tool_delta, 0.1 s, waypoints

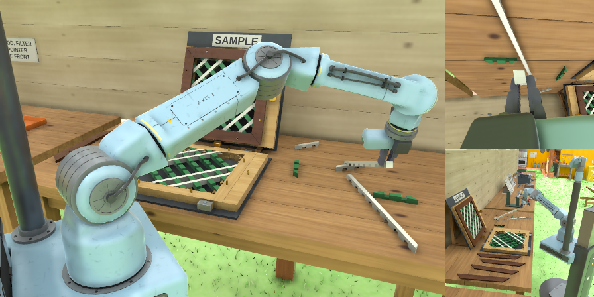R 415 363 825, 2 94 34, -100 0 6, 11. Base. Camera 524, 0 37 93, 100 0 0

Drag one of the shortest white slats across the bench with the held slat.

R521498492500500500489 B500500500
